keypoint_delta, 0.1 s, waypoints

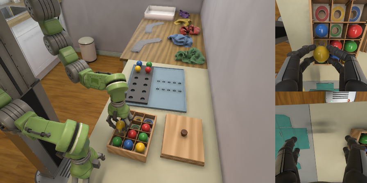R -167 636 247, 0 100 0, 23 0 97, 126, tips 18 -74 147, 18 74 147, -18 74 147, -18 -74 147. L -80 665 493, -1 100 0, 96 1 -29, 26, tips 19 21 146, 18 -21 146, -18 -22 146, -18 22 146. Base. Camera 784, 0 67 74, 100 0 0

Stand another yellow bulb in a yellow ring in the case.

R500500500 L500505500485500505514500497t500491497i500510497m500512496r500489496 B500500500
